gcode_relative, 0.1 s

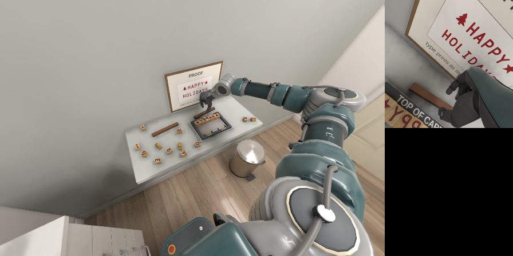R 574 -381 894, 0 -1 -100, 100 9 0, 16, tips 15 25 124, 15 69 125, 7 43 74, -10 41 66, -21 39 59. Camera 120 -43 1383, 56 -31 -77, -49 -87 0

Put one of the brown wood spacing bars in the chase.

G91 G1 X0.2 Y-0.2 Z-5.4 A0.0 B0.0 C0.0 S8.9
M100 (thumb) 0.1 5.6 -1.0
M100 (index) 0.0 -4.4 -1.0
M100 (middle) 0.0 -0.1 -1.2
M100 (ring) 0.0 -0.1 -1.0
